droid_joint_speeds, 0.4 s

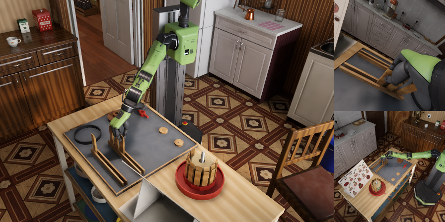R joints 61 48 43 -79 46, 556 -692 129, 13 -1 -99, 15 -99 3, 0, tips 15 35 124, 16 55 126, 6 44 67, -10 40 59. Torso joints 605. Base. Camera 1565 -1103 1093, -67 44 -59, 53 85 3

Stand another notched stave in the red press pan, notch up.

[0.06, 0.01, 0.04, -0.07, -0.06, 1.00, 0.000, 0.000, 0.000, 0.000, 0.000, 0.000, 0.000, 0.000, 0.003, 0.000, 0.003, 0.001, 0.000, 0.000, 0.000, 0.000]
